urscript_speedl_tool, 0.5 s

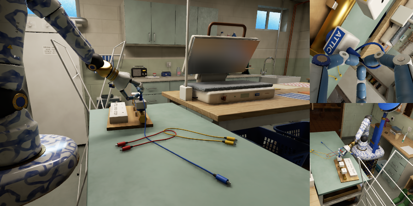R -71 149 854, 72 59 37, 54 -81 24, 12, tips 0 -14 133, 12 7 132, -12 7 132. Base. Camera 298, 0 23 97, 100 1 0

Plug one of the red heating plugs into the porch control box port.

speedl(in_tool([-0.015, -0.007, -0.081, 0.06, -0.01, -0.01]), a=5)
rq_move(213)
set_thumb([0.000, -0.012, 0.001])
set_index([0.011, 0.005, 0.002])
set_middle([-0.010, 0.006, 0.002])
set_base([0.000, 0.000, 0.000])
